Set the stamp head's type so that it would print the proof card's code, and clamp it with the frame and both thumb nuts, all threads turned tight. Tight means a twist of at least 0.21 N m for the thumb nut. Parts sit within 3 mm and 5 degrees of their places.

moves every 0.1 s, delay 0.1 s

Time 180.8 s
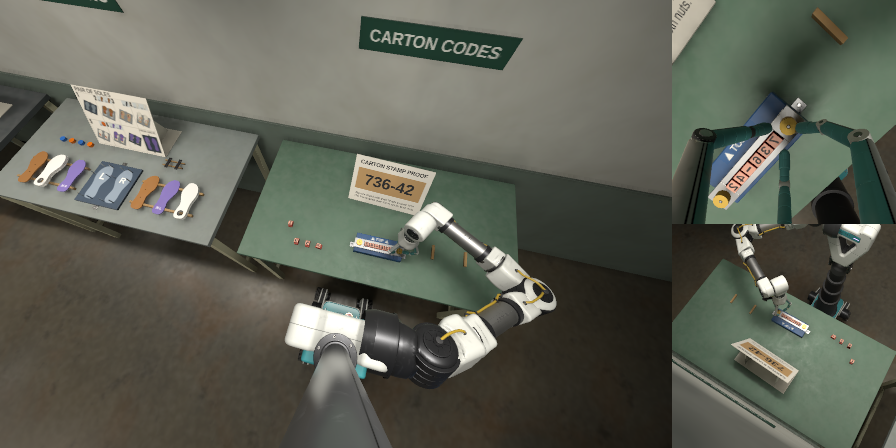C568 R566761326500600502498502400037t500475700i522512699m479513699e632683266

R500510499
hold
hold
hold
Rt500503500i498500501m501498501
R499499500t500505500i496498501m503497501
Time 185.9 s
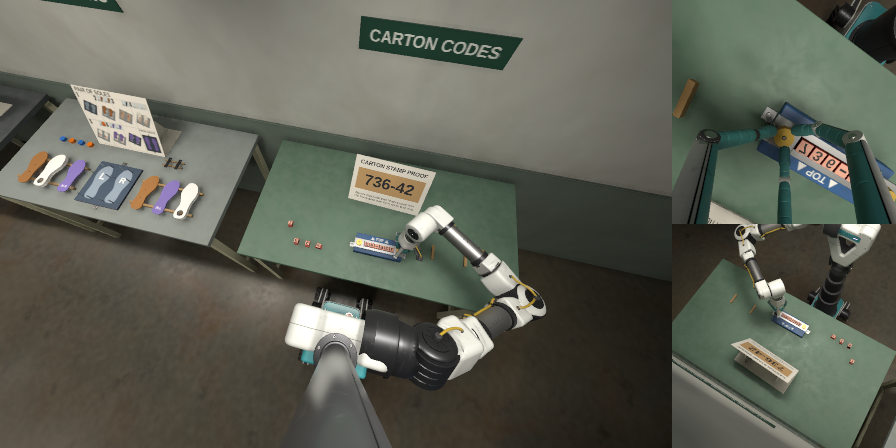C568 R567766325500600501402500520022t500483698i516508699m486509698e630691263

R498498499500524500500
R499498499500538500500
R499498499499539500500i479492492m518485492
R499499499499528500500
Ri477494492m516482492
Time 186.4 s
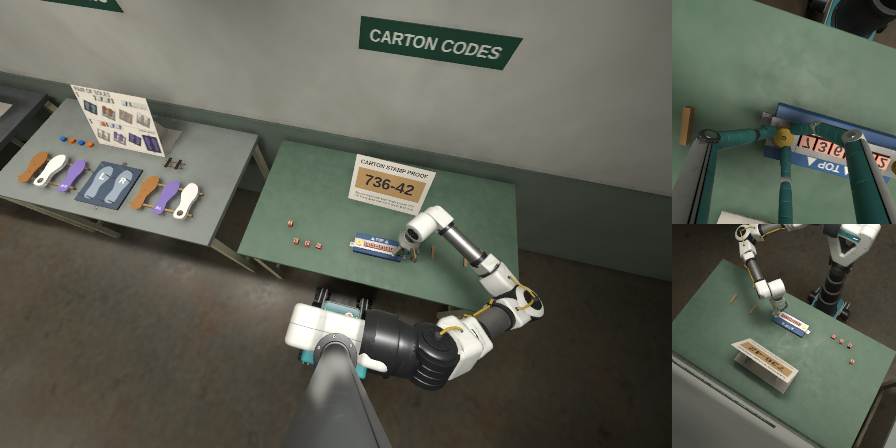C568 R567766325500600500414500551022t500483698i516506698m487511698e630693262

Ri476496492m515480492
hold
Ri476498492m514479492
Rt500511497i483496495m513487495
R499497499t500504499i494499498m504495498
R499494499t500499500i501500500m500501500
R499489499t500499500m499501500
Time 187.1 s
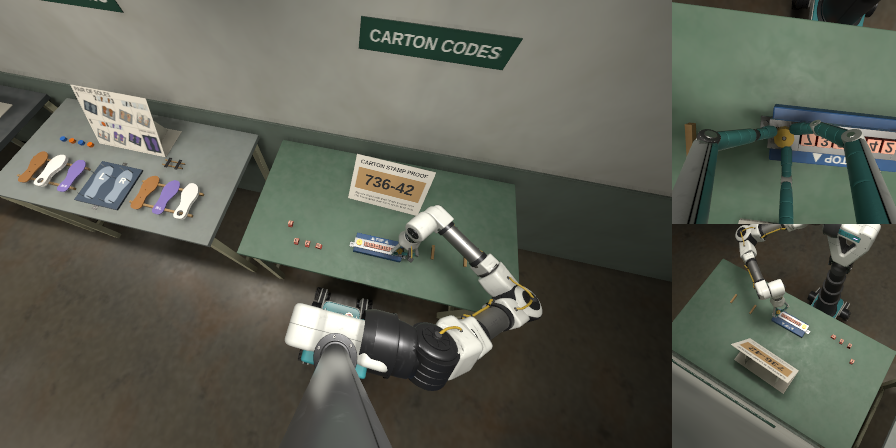C568 R567766325500600500420500561022t500483698i517506699m487512699e629693262

R498482499501500499500t500498500i501501500m499501500
R498472498503498499500t500498500i502501500m498501500
R498464497504494498500t500491500i507506500m492502500e508482498
R498457495507489497500t500489501i509508501m489503501
R498453493509485496500i507507501
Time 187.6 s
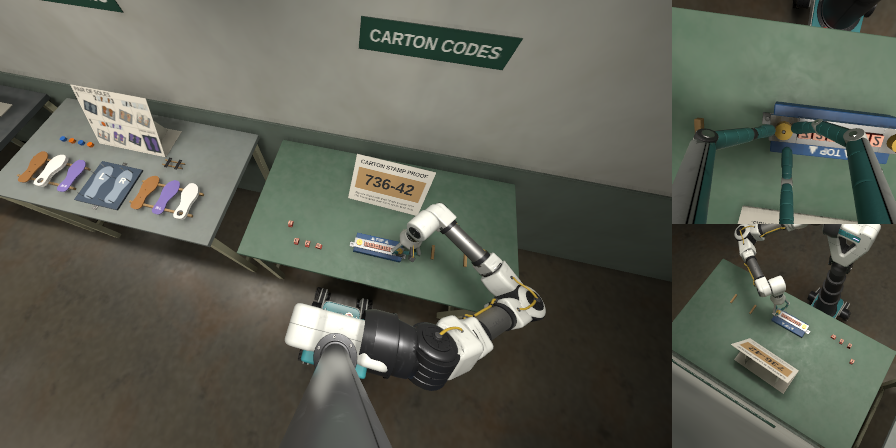C568 R567759325501600502419499559031t500478698i520508699m483514699e631691262

R496455491511483496500i504504501m494501501
R496458489511482495500t500498500
R496466488511481494500i501501500
R496473487511482493500
R496482489510484494500i500501500
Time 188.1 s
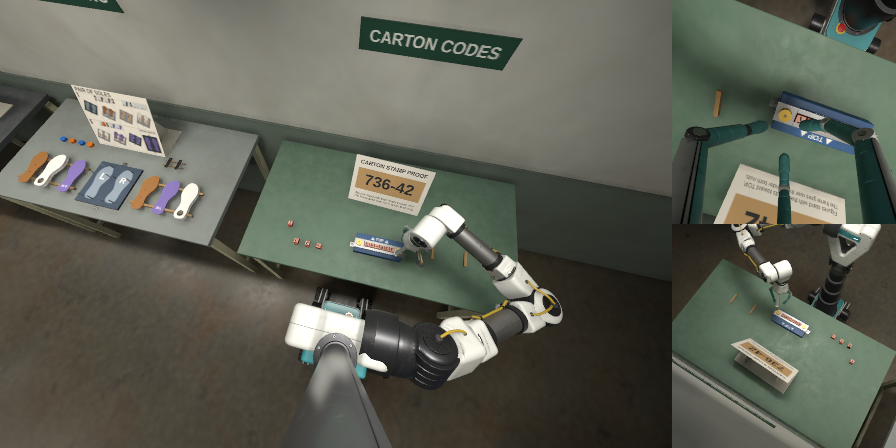C568 R567742323504598517408497539049t500469699i527515700m473516700e635682260

R496488491508487495500
R497493494505491497500
R498496497502495498500
hold
hold
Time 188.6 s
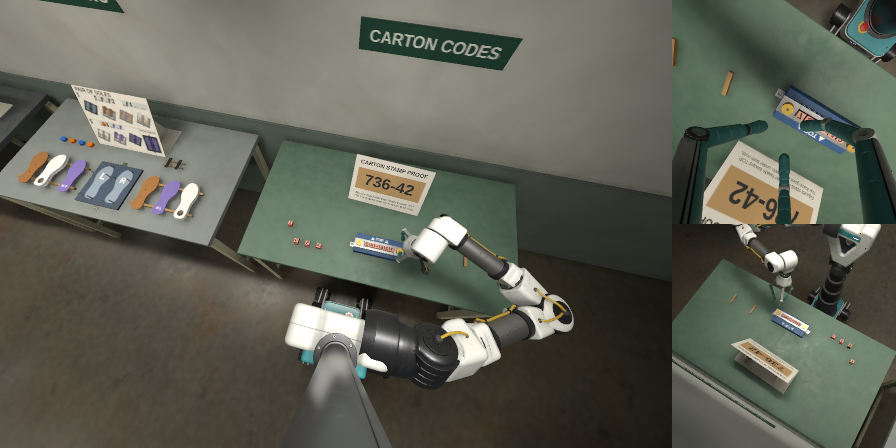C568 R566736321507596529402500522050t500469699i527516700m473516700e637679256

hold
hold
hold
hold
hold
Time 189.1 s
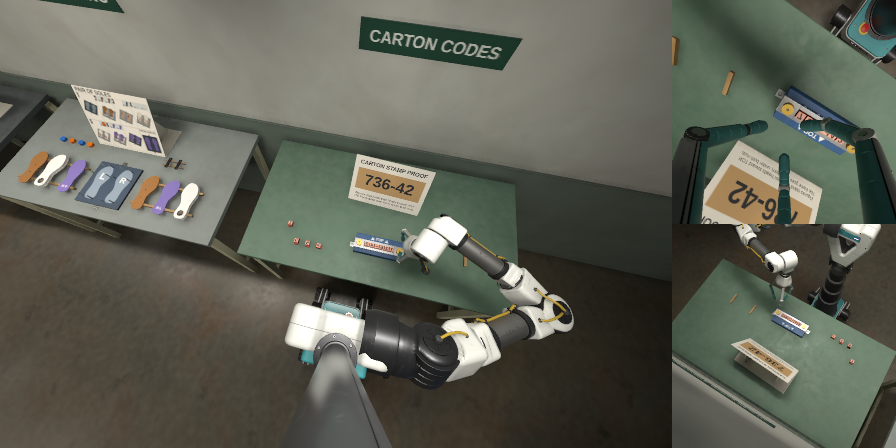C568 R566736321507596528402501522050t500469699i527516700m473516700e637679256

hold
hold
hold
hold
hold
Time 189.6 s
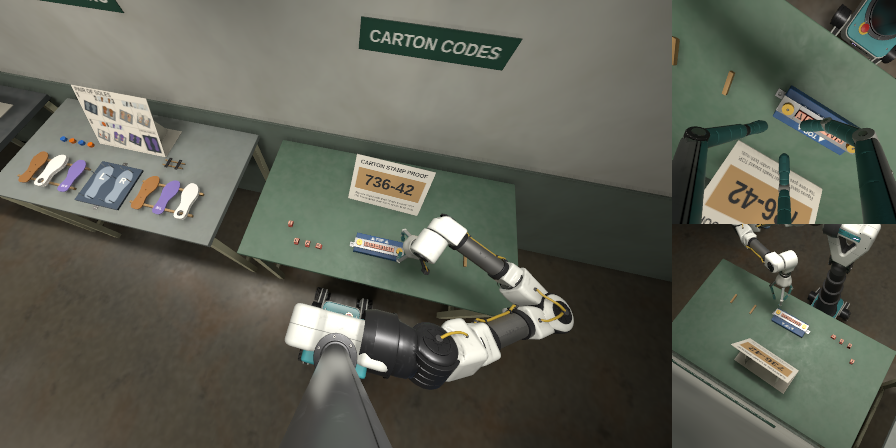C568 R566736321507596528402501522050t500469699i527516700m473516700e637679256

done
